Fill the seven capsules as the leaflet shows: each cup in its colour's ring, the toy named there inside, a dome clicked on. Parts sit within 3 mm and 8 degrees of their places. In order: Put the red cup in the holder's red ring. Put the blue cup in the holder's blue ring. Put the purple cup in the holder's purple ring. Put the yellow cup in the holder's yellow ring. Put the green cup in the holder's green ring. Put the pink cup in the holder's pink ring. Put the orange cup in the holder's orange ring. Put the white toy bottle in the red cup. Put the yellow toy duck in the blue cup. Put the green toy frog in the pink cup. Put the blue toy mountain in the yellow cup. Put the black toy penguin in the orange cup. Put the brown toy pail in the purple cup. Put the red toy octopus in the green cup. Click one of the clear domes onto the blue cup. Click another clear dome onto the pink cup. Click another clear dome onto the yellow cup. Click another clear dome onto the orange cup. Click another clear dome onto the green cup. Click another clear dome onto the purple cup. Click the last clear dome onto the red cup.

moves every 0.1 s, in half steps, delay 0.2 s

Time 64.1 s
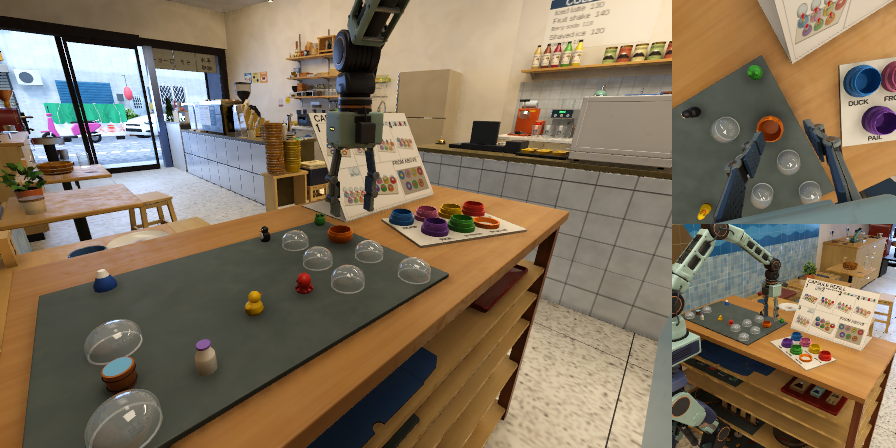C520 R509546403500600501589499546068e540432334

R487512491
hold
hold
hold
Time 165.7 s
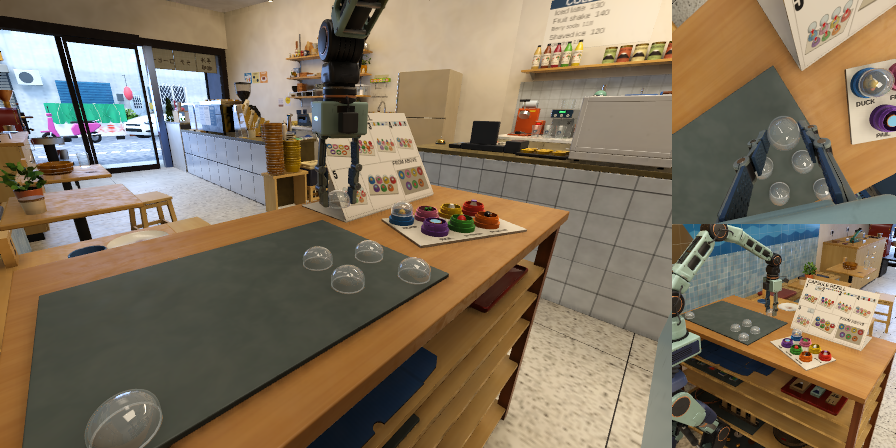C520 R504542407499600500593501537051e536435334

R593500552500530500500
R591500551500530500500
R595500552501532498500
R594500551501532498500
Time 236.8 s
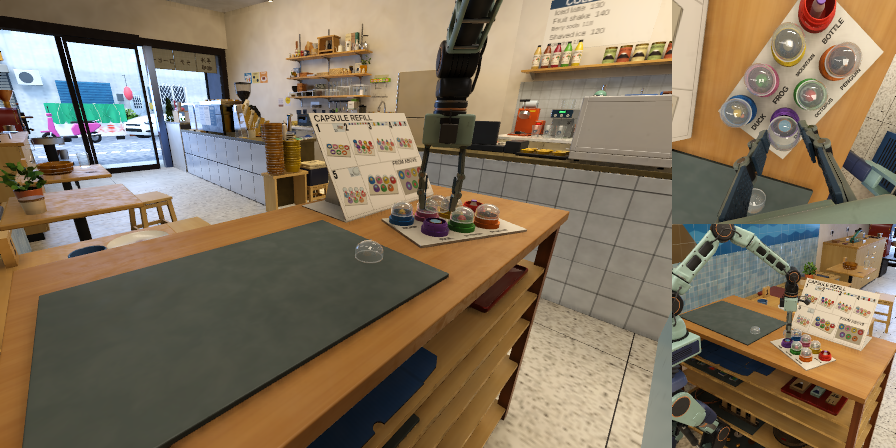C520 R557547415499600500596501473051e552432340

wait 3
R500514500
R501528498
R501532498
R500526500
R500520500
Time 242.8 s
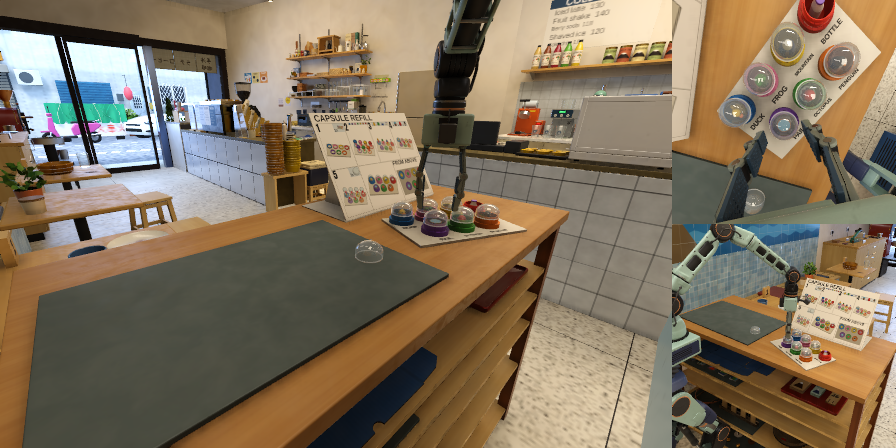C520 R557547415501600499596499474061e552432340

R500510500
R500526500
R500534500
R500530500
R500520500
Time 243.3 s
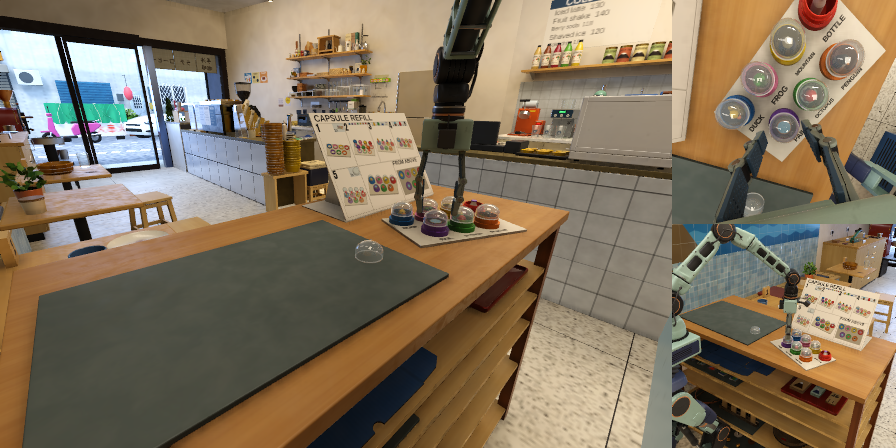C520 R557550415501600499596499473061e552433341

R500512500
R500506500
hold
hold
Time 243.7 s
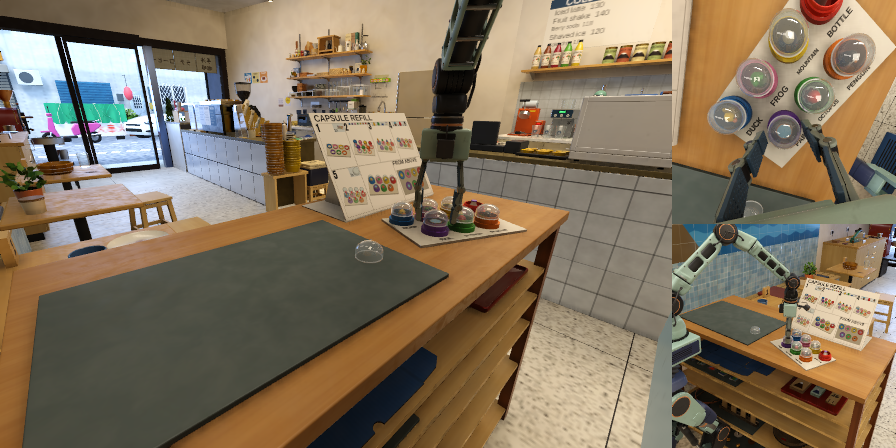C520 R557555415501600499596499474061e551435343

R500500500502500501490
hold
hold
hold
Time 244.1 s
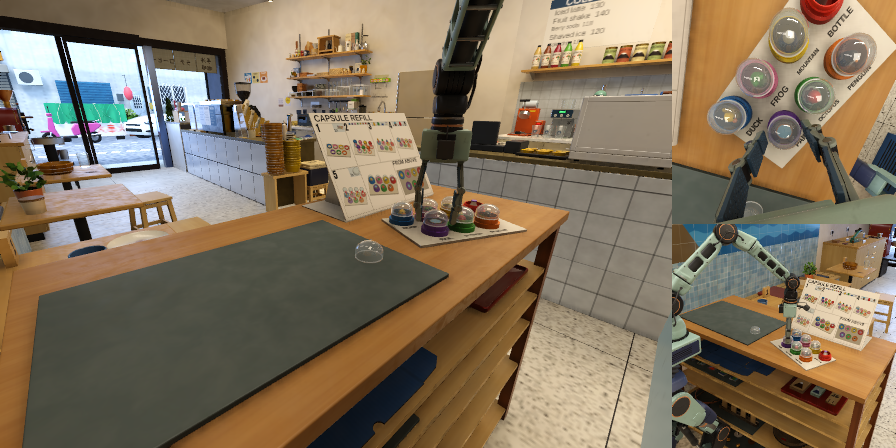C520 R557555415500600500596500474057e551435343

hold
R500494500
R500490500
hold
R500498500
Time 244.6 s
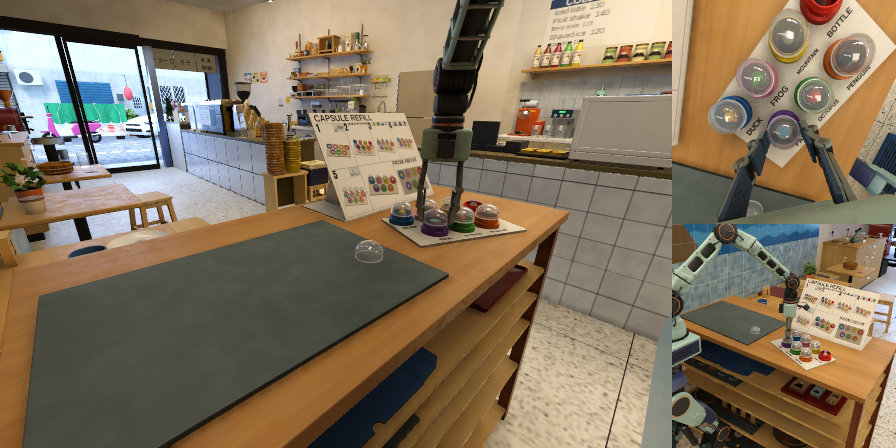C520 R557554415500600500596500474052e552435342

hold
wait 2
R500506500
R500510500500500500509
R500508500
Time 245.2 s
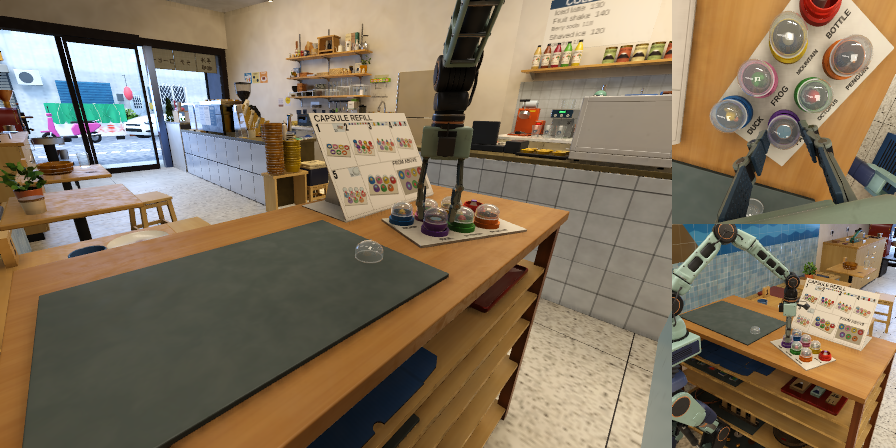C520 R557553415500600500596500474052e552434342

hold
hold
hold
hold
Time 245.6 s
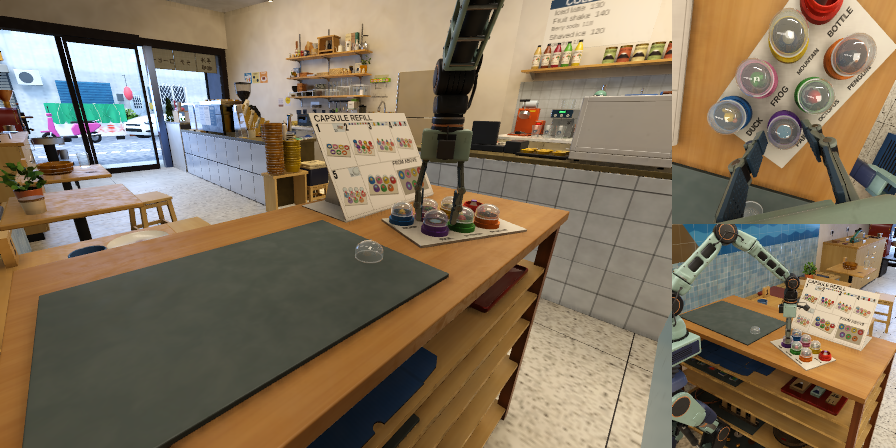C520 R557555415500600500596500474061e552435343

hold
R500478500
R498456499500500500505
R484448487500494500500
R468456472498486499500
R457474464498478499500
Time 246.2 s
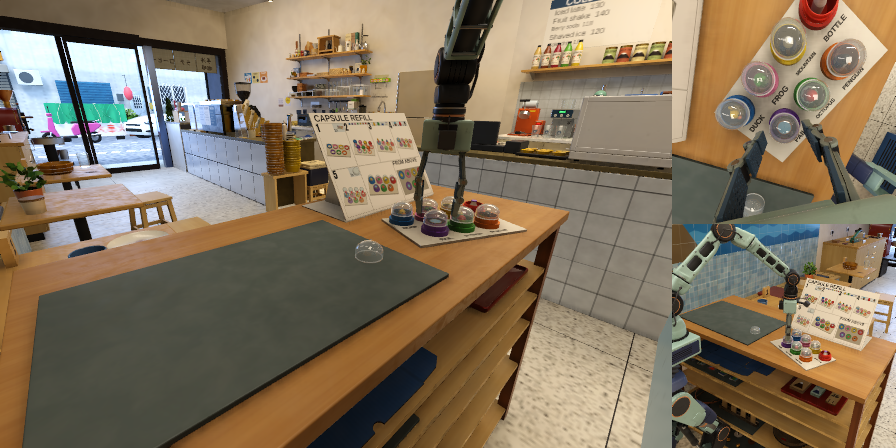C520 R557549415500600500597500474066e552433341

R453490462499470502500
R450498457499466502500
R443500452500464500500
R438500449498464499500
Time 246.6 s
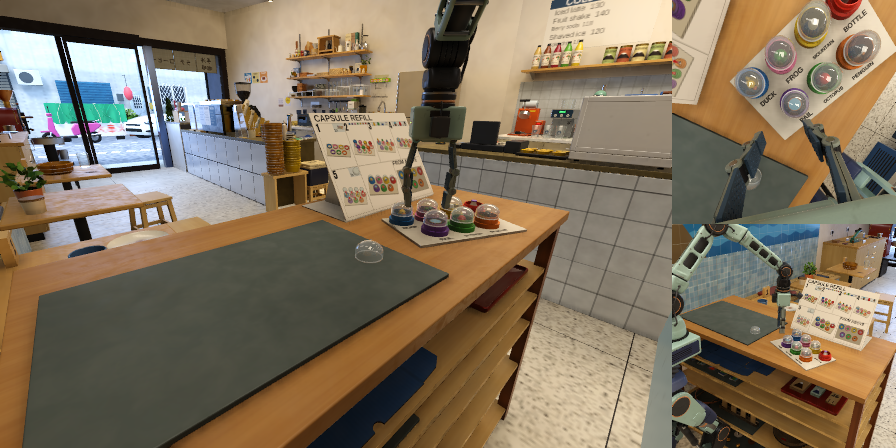C520 R549544408500600500599500489066e551427333

R438500449498466499500
R440500450499466502500
R442500449499464502500
R450502457500466500500
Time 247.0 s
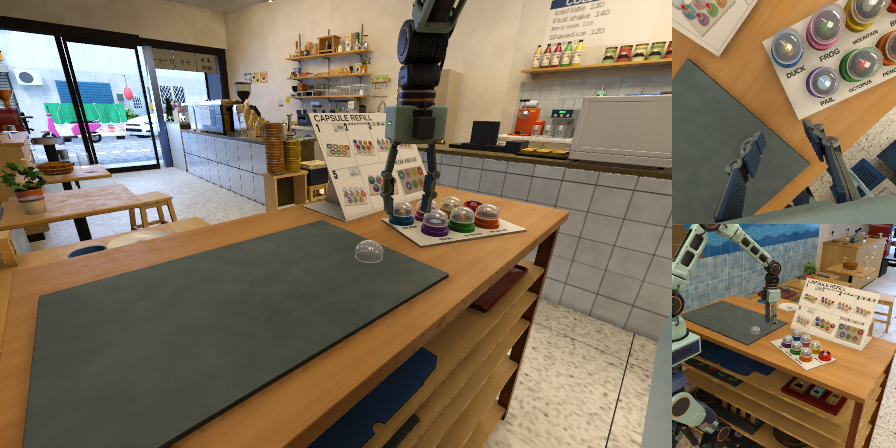C520 R535544395500600500598500519066e549423326

R453504462498468499500
R460508466497474501500
R464512471499480502500
R476518479500490500500
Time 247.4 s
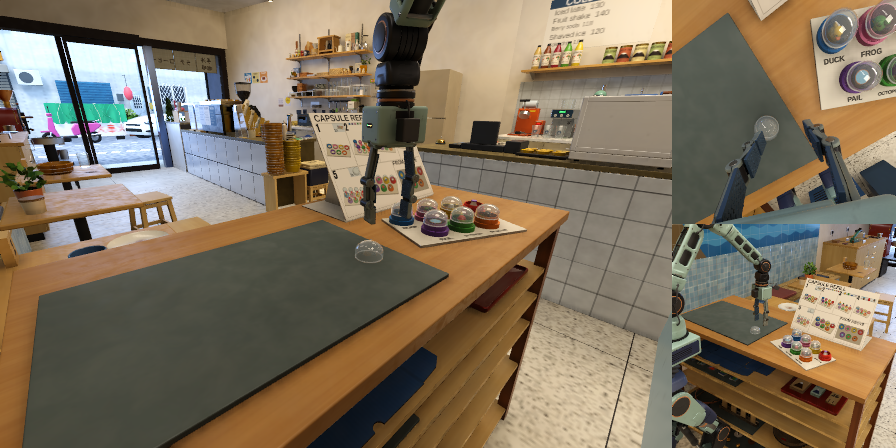C520 R524544386500600499590500543066e548421321

R484522484
R492516494
hold
hold
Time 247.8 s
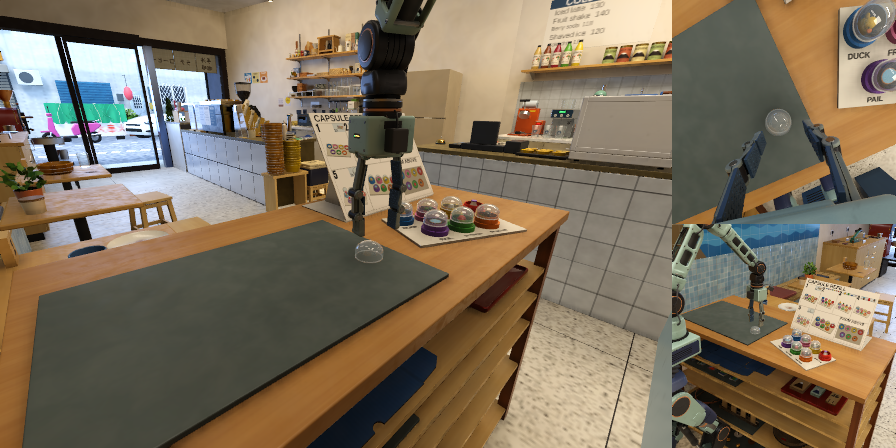C520 R519548382501600499587500549066e546421320

hold
R500500500
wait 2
R491514499502496501500
R484532499502494501500
R487542498502496501500
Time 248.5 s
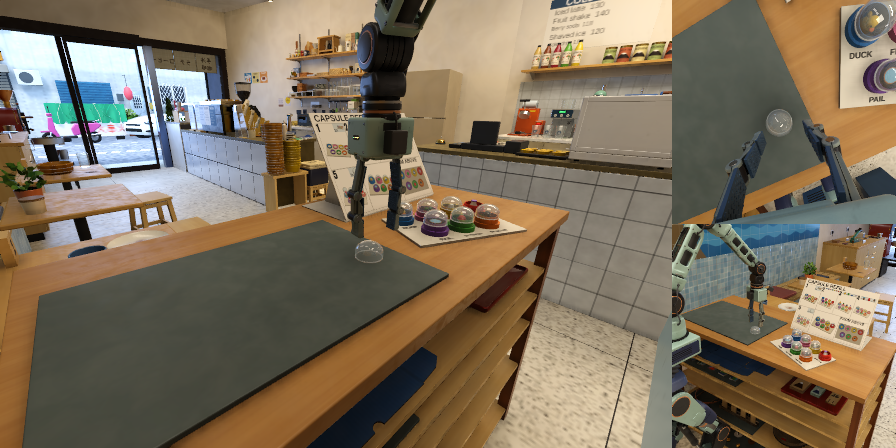C520 R519549382500600499587500549066e546422321

R494546498e479518517
R498538499
R498528499
R500516500
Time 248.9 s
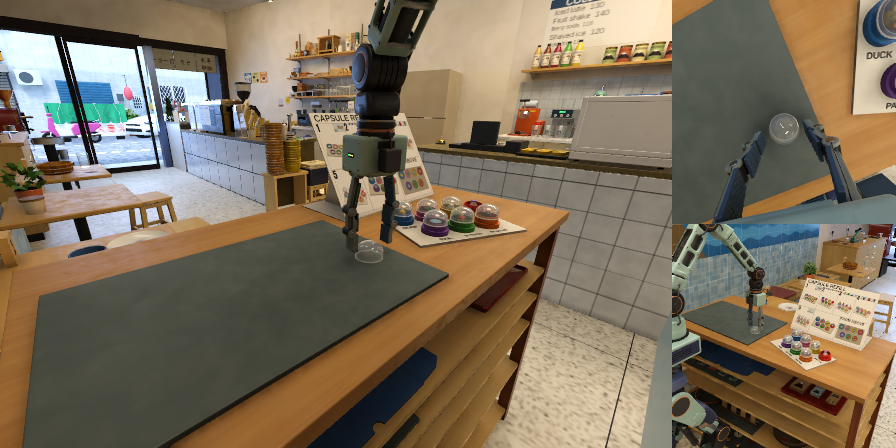C520 R516557381500600500586500551066e542425324

hold
hold
R500498500500500500482
hold
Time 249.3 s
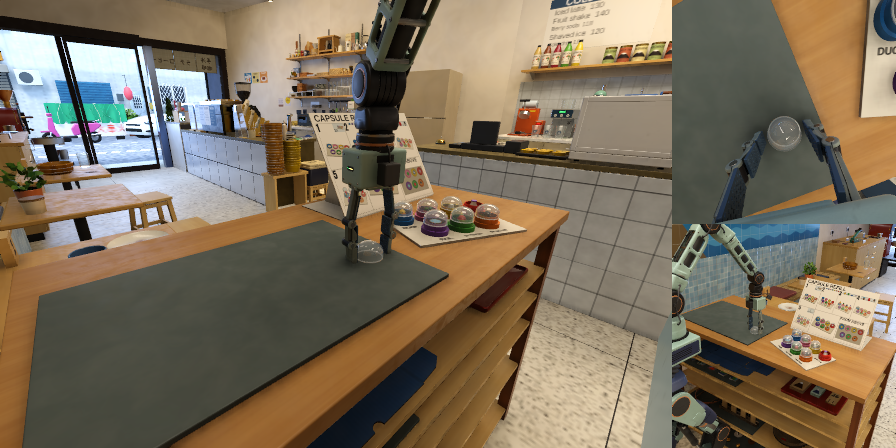C520 R516561381500600500586500552066e540427326

hold
hold
hold
hold
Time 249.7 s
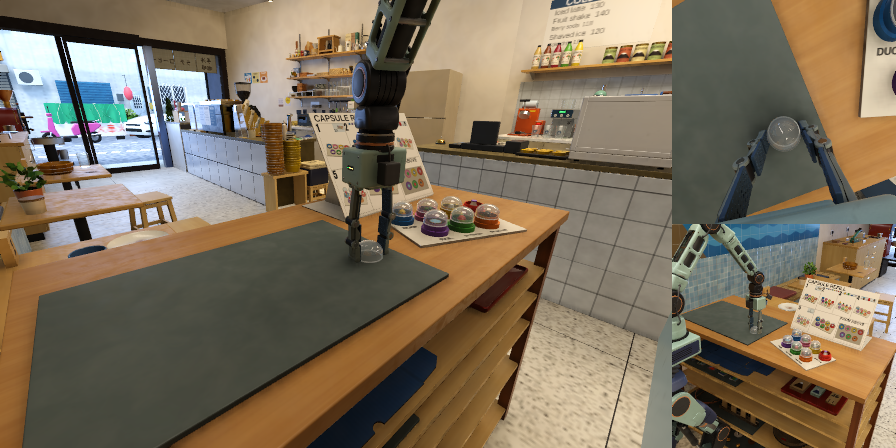C520 R516561381500600500586500552052e540427326

R500500500500500500495
hold
hold
hold
hold
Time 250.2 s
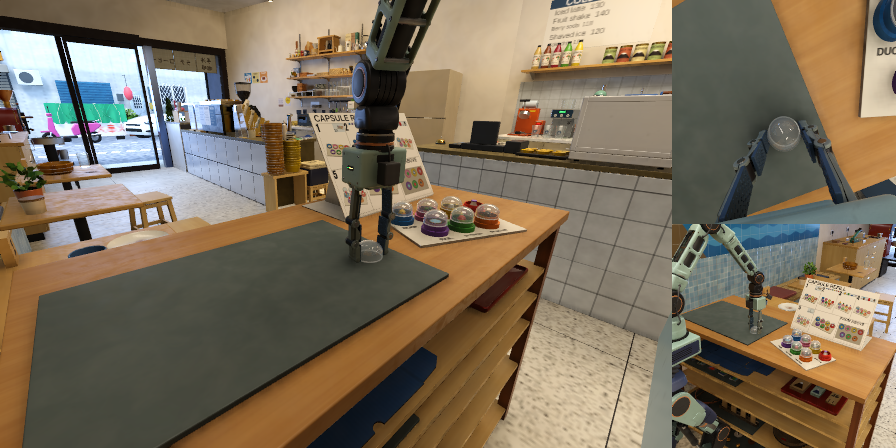C520 R516561381500600500586500552051e540427326

R500476500
R502450501
R512430511
R526424522
R547440541498512499500
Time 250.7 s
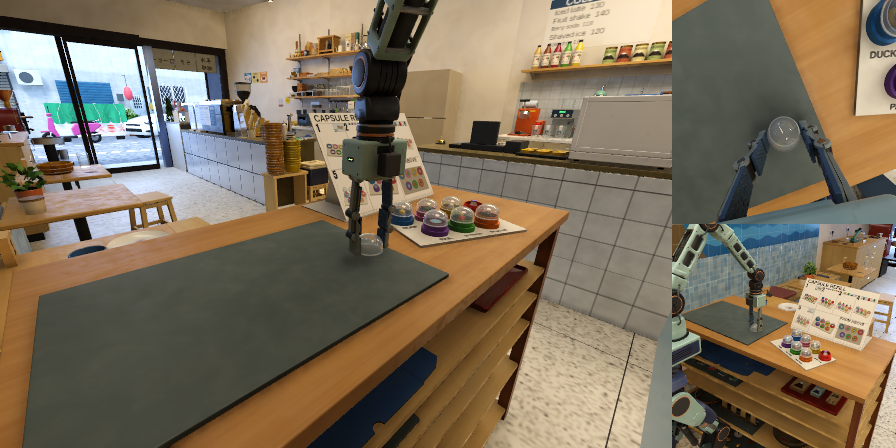C520 R516555381499600501586500552051e542424323

R564464555498524499500
R575488564498526499500
R577498568500524500500
R580500570501524498500
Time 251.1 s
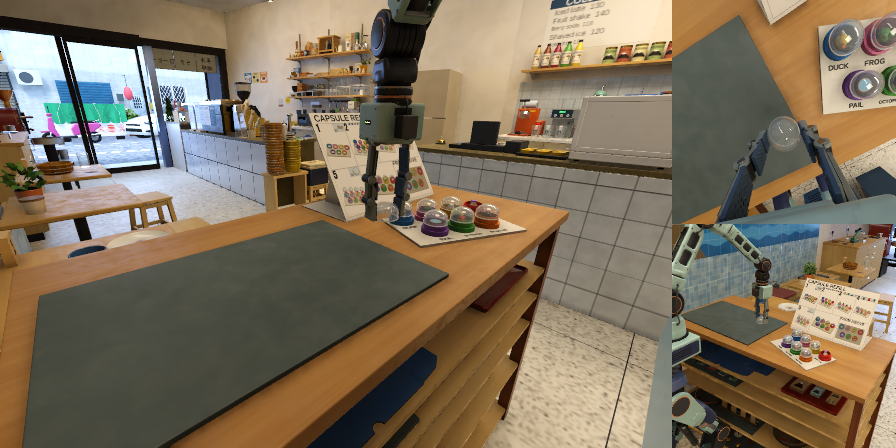C520 R524543388500600500589500546051e548421322

R580500568501524498500
R578500567502524501500
R580500570502522501500
R579500569501522498500
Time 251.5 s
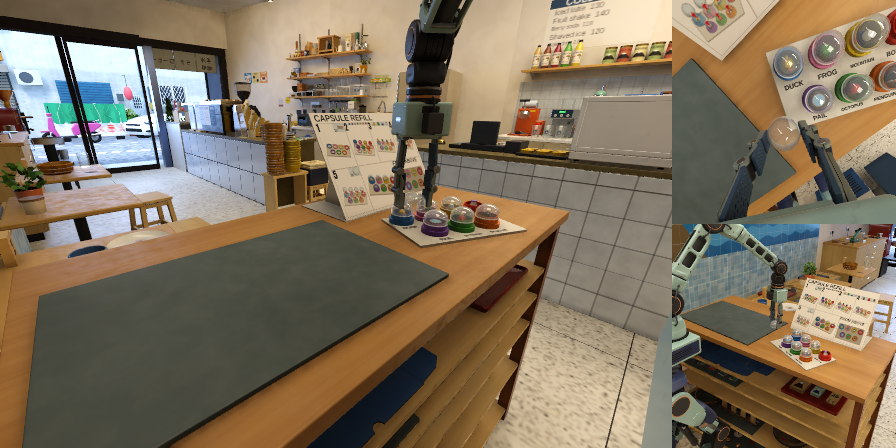C520 R542542405500600499596500527051e551426331

R577502568501522498500
R578500567503524499500
R580500568502524501500
R579500569500522500500
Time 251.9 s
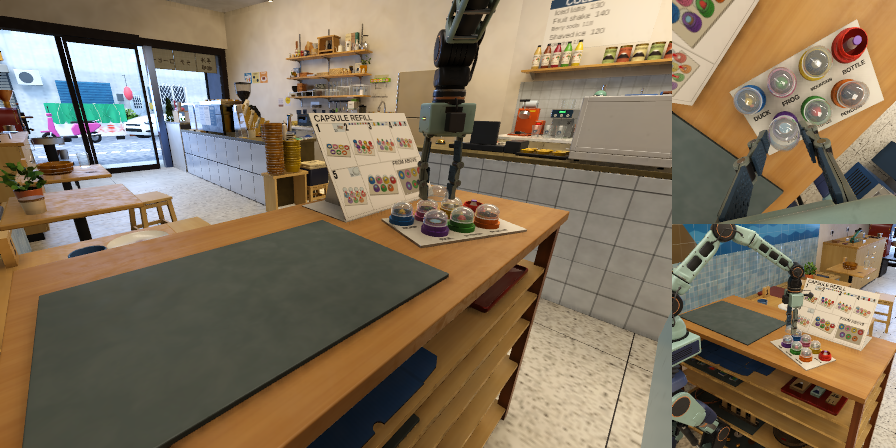C520 R559542420500600499600500510051e556433342

R579502569501522498500
R580502568503524499500
R577502565503526499500
R570508561501524498500
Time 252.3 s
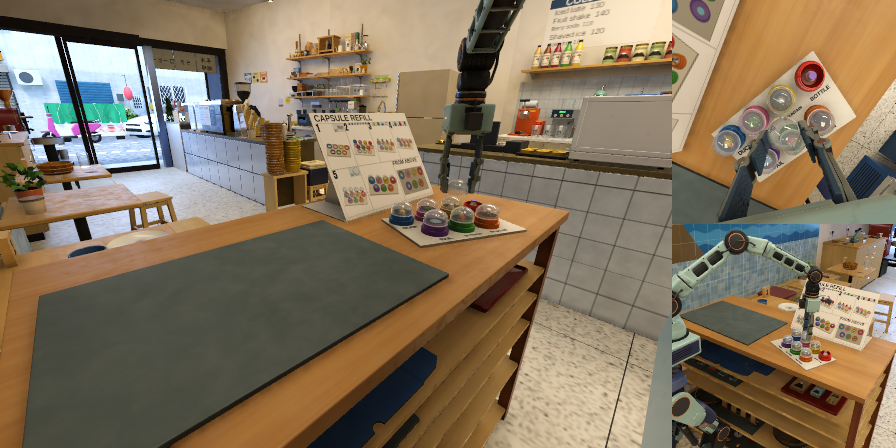C520 R576542436500600499600500492051e564444354

R557514552501518498500
R537520534502510501500
R521520519
R509514508
